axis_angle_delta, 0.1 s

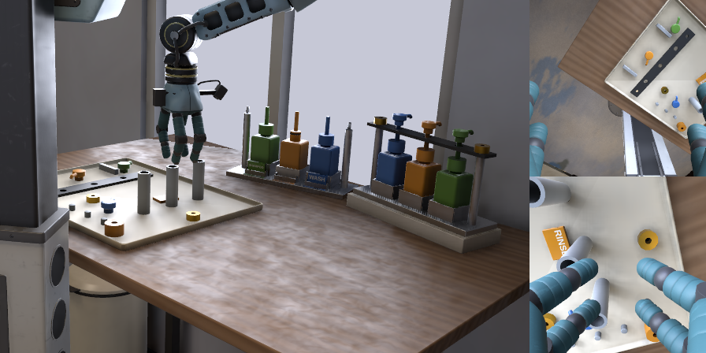R 264 -208 124, 0 -1 -100, -83 -56 1, 28, tips 19 -22 131, 19 22 131, -19 22 131, -19 -22 131. L 472 145 453, 0 0 -100, 0 -100 0, 112, tips 19 66 131, 19 -66 131, -19 -66 131, -19 66 131. Base. Camera -1075 -464 478, 96 7 -28, 9 -99 6

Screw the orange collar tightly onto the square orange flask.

right position: -6.6 4.2 -2.3; rotation: 0.06 0.02 1.00 8.5; gripper: 2.8; thumb: 0.0 0.0 0.0; index: 0.0 0.1 0.1; middle: 0.0 0.1 0.0; ring: 0.0 -0.1 0.0
left position: 0.0 0.0 0.0; rotation: -0.99 -0.11 -0.08 0.1
base: 0.0 0.0 0.0
